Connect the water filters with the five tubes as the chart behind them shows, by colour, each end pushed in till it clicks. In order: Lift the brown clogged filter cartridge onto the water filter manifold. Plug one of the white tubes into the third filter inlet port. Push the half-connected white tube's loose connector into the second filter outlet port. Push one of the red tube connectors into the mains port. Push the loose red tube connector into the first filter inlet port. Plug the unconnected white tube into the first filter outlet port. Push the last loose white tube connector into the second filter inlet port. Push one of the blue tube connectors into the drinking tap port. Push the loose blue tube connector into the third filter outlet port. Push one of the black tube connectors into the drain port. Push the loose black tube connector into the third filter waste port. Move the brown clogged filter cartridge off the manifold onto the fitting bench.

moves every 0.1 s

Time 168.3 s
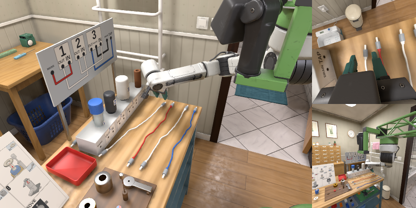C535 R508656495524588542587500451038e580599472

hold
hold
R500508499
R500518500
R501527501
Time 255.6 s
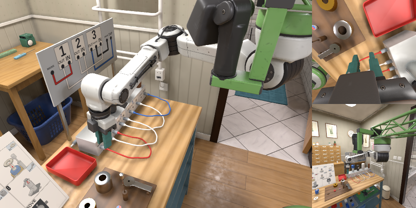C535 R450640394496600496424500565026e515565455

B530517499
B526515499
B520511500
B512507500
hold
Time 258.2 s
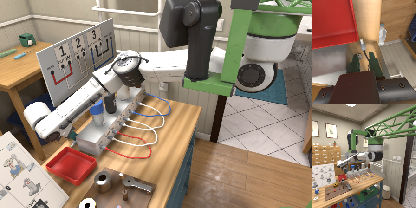C535 R410660426514586548408493538026e479576418

hold
R499505500
R499512501500501501500
R500519502
R501521504
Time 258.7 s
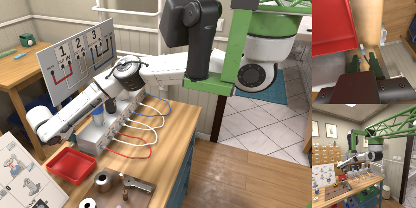C535 R409666427513587548408493538026e479580416

R501518504
R501512503
hold
hold
hold
R500500500500500500474
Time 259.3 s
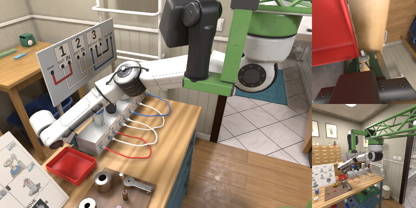C535 R410670428513587548408493538026e479584414

hold
hold
hold
hold
hold
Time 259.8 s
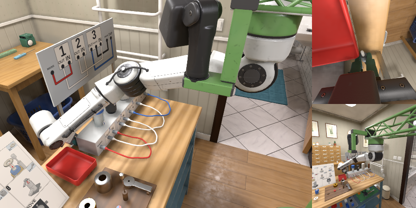C535 R410670428513587548408493538014e479584414

R500498500
R501492498
R501483496
R501468491e498473512
R501454486
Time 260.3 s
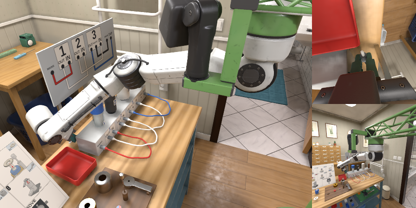C535 R410660425513586549408492538014e479578417

R500443485499501500500
R498438485498501499500
R495435486496501499500e498460503
R493435487495501499500
R492435489494501499500
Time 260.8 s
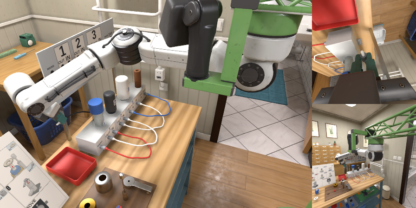C535 R407628418514589543408495540014e478558422

R492436489493501500500e500467496
R493436490492502501500e502465496
R494436490489504502500
R497436492486507505500
R499436493483509507500e513469513
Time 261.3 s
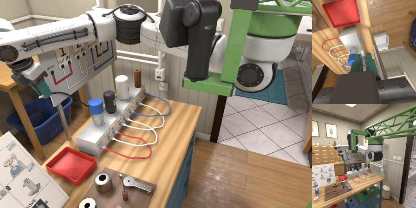C535 R405594413511597524412499547014e480541422

R502437495480511510500e518468522
R503440496478513512500e524472529
R504444499478514514500e529477535
R504446499479514516500e532480537
R503446499480514517500e534483536
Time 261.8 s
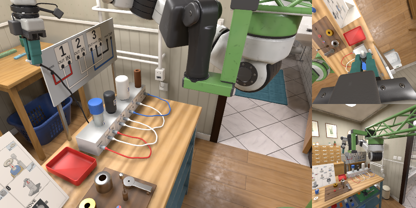C535 R406564411487598487425499567014e493527437

R503445500481514518500e534489535
R503446500482514518500e531501534
R503447501483514519500
R502452502485512518500
R502458502488510516500
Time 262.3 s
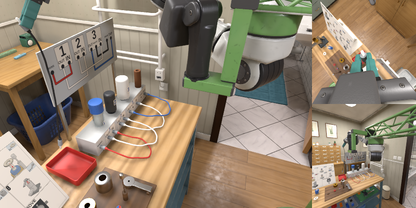C535 R407537412451581467444500583014e509525453

R501466501491508513500
R501473501494507510500e516497510
R501482501496505507500e511496506
R500489501497503504500e508499504
R500495500498501502500
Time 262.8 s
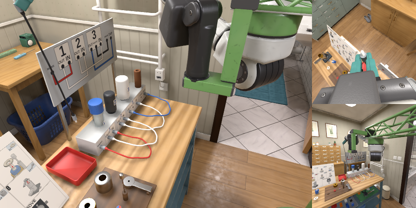C535 R408526412437570465452500588014e517525458

R500498500
hold
hold
hold
hold
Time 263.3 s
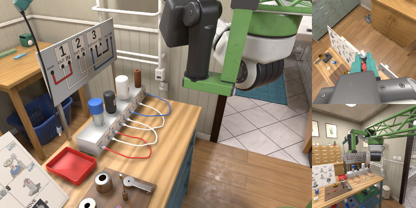C535 R408526412437570465452500588014e517525458

hold
B493499500
B479498500
B464497500
B452495500
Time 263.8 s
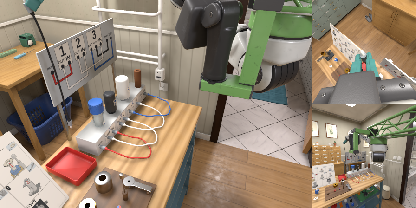C535 R418526409437570465452501588014e525525455

B447494500
B447495501
B452496501
B462496500
B476497500
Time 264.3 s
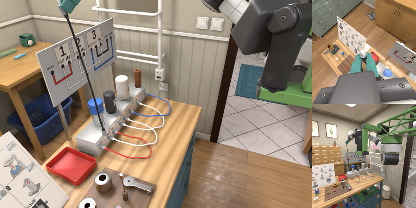C535 R442526402437569465452500588014e550525447

hold
hold
hold
hold
hold
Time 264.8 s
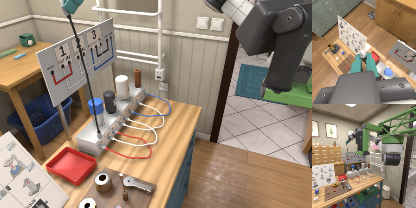C535 R443526401437570465452500588014e552525447

hold
hold
R503501499
R506503498
R512506496
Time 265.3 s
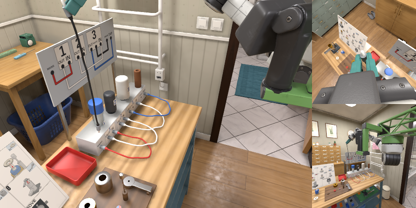C535 R444527400437570465452500588014e553525448

R518510495500500499500
R525514493
R530518491501499499500e524505515
R537522489501499499500e528505516
R543525487e530507516
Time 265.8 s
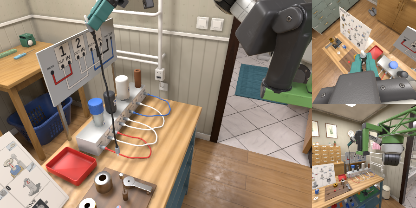C535 R460537396438571466451500587014e563528454

R549528486501500498500e534510517
R552531485501499498500e535510515
R553532486501500497500e536510514
R553533491501501497500e538509512
R549534507502507494500
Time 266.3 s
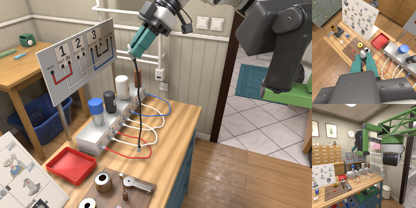C535 R487553390440574468453500588014e582533462

R543535526504513491500
R534533543504519489500
R528530553504522488500e539494500
R525528557503524487500e535490497
R524528558503524487500e531491496
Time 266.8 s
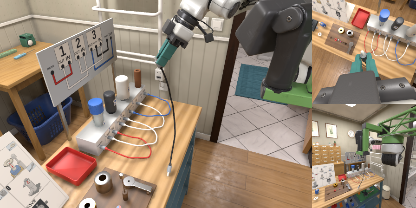C535 R503570414450586493488501599014e603532463

R524528558501524487500e527494496
R525527557500524487500e523496496
R525527555499524487500e519497497
R525528554498525487500e514498497
R524528550497526488500e510499498
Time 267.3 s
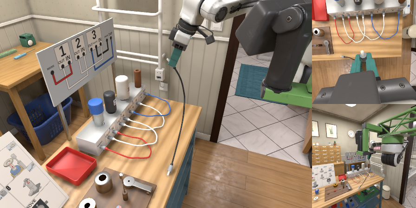C535 R516585443472596509532501595014e615530462

R522528546496526489500e505501499
R520528541496527490500
R518528537495527491500
R516527532495527493500
R514527529495527494500
